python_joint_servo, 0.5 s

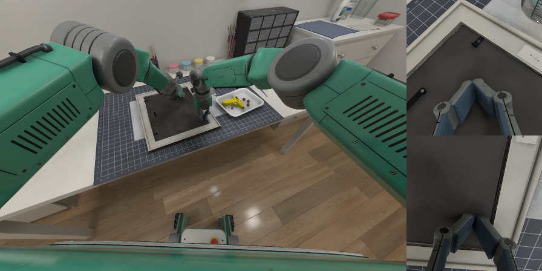R joints 94 -14 44 44 130 65 26, 601 16 790, -1 -2 -100, 34 -94 1, 5. L joints 100 -15 -9 54 65 -9 123, 778 152 792, 65 -14 -75, -22 -98 -1, 0. Torso joints 282. Base. Camera 113 0 1279, 61 2 -79, 3 -100 0
right.servo_j([1.648, -0.236, 0.773, 0.759, 2.270, 1.131, 0.445])
right.gripper.move(0.005)
left.servo_j([1.739, -0.257, -0.161, 0.940, 1.130, -0.156, 2.150])
left.gripper.move(0.000)
torso.move(0.282)
base.move(0.000, 0.000, 0.000)

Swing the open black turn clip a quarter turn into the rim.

right.servo_j([1.604, -0.259, 0.769, 0.683, 2.270, 1.135, 0.432])
right.gripper.move(0.000)
left.servo_j([1.715, -0.270, -0.194, 0.921, 1.127, -0.185, 2.185])
